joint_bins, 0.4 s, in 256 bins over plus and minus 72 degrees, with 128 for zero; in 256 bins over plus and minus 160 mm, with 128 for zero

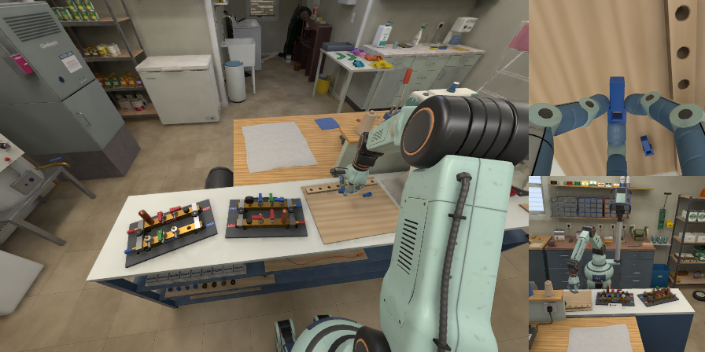R joints 22 33 93 3 46 15, 487 -206 109, 1 -1 -100, 77 -63 1, 17, tips 0 -16 146, 14 8 146, -15 8 146. Torso joints 284. Base. Head -6 47. Camera 51 202 715, 68 -7 -73, -11 -99 0

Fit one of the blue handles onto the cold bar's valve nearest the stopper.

109 116 144 126 123 116 4 128 128 128 129 128 128 128 128 128 128 128 128 128 128 128
